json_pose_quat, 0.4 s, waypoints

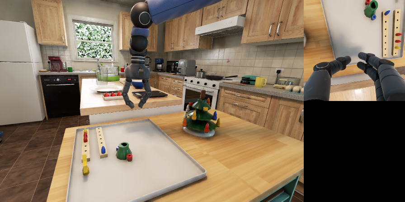R 865 -118 136, -1 5 -100, 51 86 4, 18, tips 0 -21 176, 15 20 178, -15 19 177. Base. Camera 370 261 318, 69 -67 -26, -69 -72 3
{"arm": {"position": [0.865, -0.118, 0.136], "rotation": [0.010, -0.262, -0.965, -0.025], "gripper": 0.018, "thumb": [0.000, -0.021, 0.176], "index": [0.015, 0.020, 0.178], "middle": [-0.015, 0.019, 0.177]}, "base": [0.000, 0.000, 0.000]}

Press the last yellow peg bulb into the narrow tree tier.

{"arm": {"position": [0.924, 0.015, 0.112], "rotation": [0.009, -0.096, -0.995, -0.019], "thumb": [0.000, -0.021, 0.177]}}
